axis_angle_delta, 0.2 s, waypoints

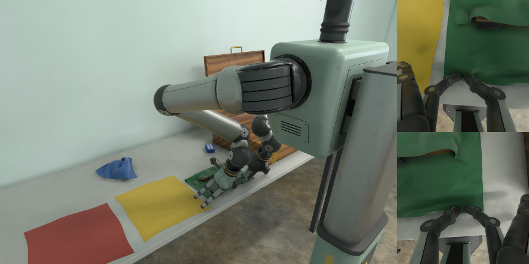R 346 -100 18, 42 -1 -91, -1 -100 1, 3, tips 0 -12 144, 23 102 129, 0 9 147, -23 102 129. L 349 83 18, 41 2 -91, 0 -100 -2, 4, tips 0 11 144, 23 -98 133, 0 -11 147, -23 -98 133. Base. Camera -280 719 684, 70 -59 -41, -64 -77 2

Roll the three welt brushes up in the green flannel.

right position: 0.1 0.0 -0.3; rotation: 0.07 0.99 -0.13 0.8; gripper: 0.1; thumb: 0.0 0.5 0.1; index: 0.0 0.1 0.0; middle: 0.0 -0.8 0.0; ring: 0.0 0.0 0.0
left position: 0.1 0.0 -0.3; rotation: 0.30 0.82 0.49 0.6; gripper: 0.0; thumb: 0.0 -0.4 0.1; index: 0.0 -0.5 -0.4; middle: 0.0 0.8 0.0; ring: 0.0 -0.5 -0.4
base: 0.0 0.0 0.0
